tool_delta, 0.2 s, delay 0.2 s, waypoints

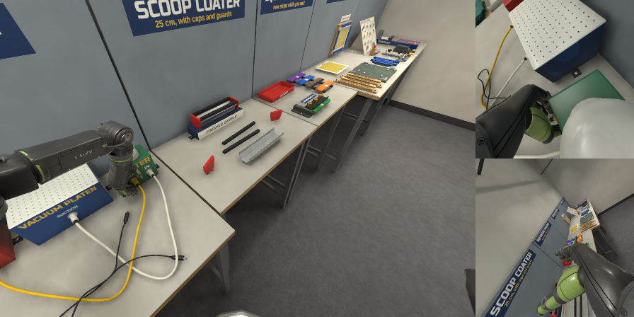R 146 -27 416, -66 19 73, 74 3 67, 96, tips 15 -12 123, 21 106 124, 4 106 125, -13 107 122, -28 104 102. L -370 536 434, 20 91 36, 62 -41 67, 27, tips 15 -26 124, 21 -67 125, 4 -68 125, -13 -67 122, -28 -69 110. Base. Camera 1403, 0 69 72, 100 0 0

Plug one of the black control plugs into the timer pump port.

R500500500 L494497487499500501499t500499500i500500500m500500500r500500500l500500500 B500500500
